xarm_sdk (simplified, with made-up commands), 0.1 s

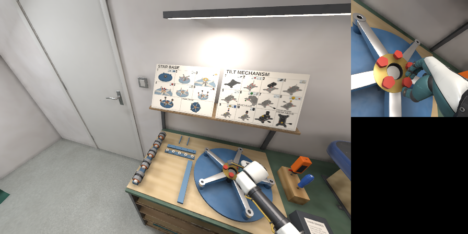R 382 -487 115, 0 0 -100, 76 -65 0, 28, tips 15 25 124, 23 69 125, 7 68 125, -10 40 66, -21 39 59. Base. Head -13 35. Camera 77 -25 817, 80 -18 -58, -22 -98 0
arm.set_servo_cartesian([381.8, -487.2, 114.9, 180.0, -0.2, 49.4])
arm.set_gripper_position(250)
arm.move_thumb(15.0, 25.3, 124.1)
arm.move_index(23.4, 68.7, 125.0)
arm.move_middle(6.6, 68.2, 125.4)
arm.move_ring(-9.9, 40.0, 66.0)
arm.move_little(-21.2, 39.3, 59.4)
base.move(0.0, 0.0, 0.0)
head.move(-12.7, 35.2)

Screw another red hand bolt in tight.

arm.set_servo_cartesian([381.7, -487.8, 114.8, 180.0, -0.3, 49.2])
arm.set_gripper_position(178)
arm.move_thumb(14.9, 28.8, 124.1)
arm.move_index(23.4, 64.8, 125.0)
arm.move_middle(5.8, 63.9, 125.4)
arm.move_ring(-9.9, 39.8, 65.7)
arm.move_little(-21.0, 39.5, 59.5)
base.move(-0.1, -0.1, 0.0)
